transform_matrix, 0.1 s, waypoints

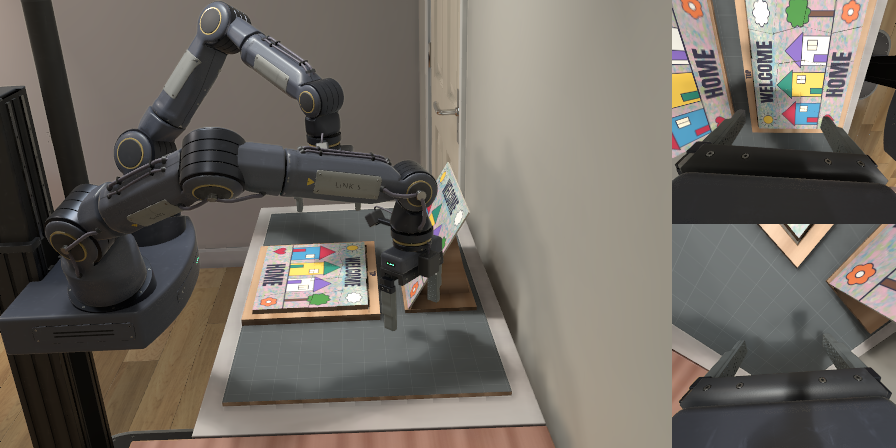R 623 -279 83, -1 0 -100, 68 74 0, 110. L 479 19 163, 0 0 -100, -100 9 0, 110. Base. Camera 535 -1330 697, -3 92 -39, 100 1 -6
right matrix: -0.736 0.677 -0.006 0.623 0.677 0.736 0.002 -0.279 0.006 -0.003 -1.000 0.083; gripper: 0.110
left matrix: -0.090 -0.996 0.005 0.479 -0.996 0.090 0.004 0.019 -0.004 -0.004 -1.000 0.163; gripper: 0.110
base: 0.000 0.000 0.000

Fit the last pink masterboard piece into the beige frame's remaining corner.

done
